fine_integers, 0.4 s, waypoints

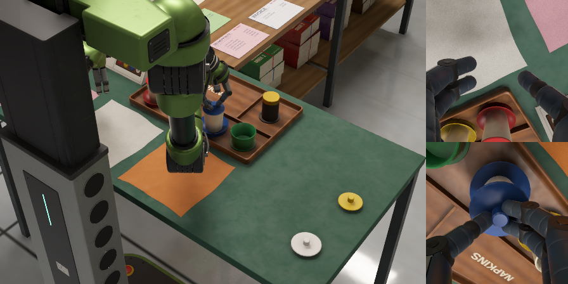R 482 -11 886, 0 0 -100, -76 65 0, 8, tips 0 -12 145, 12 14 146, -12 12 146. L 322 326 903, 0 0 -100, 58 81 0, 44, tips 0 31 146, 12 -30 147, -12 -30 147. Base. Camera -771 -979 2168, 58 45 -67, 61 -79 -1
48222,-1150,88569,-13120,28538,-25,793,0,-1223,14463,1151,1379,14590,-1152,1181,14579,32190,32591,90269,-9609,-29868,-39,4387,0,3114,14578,1152,-2986,14663,-1151,-2980,14694,0,0,0

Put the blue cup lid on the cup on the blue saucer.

48227,-1148,88572,-13120,28535,-31,1379,0,-1595,14493,1151,1760,14596,-1152,1512,14613,32192,32595,90248,-9609,-29868,-39,4422,0,3070,14578,1152,-2953,14662,-1151,-3004,14694,15,25,2
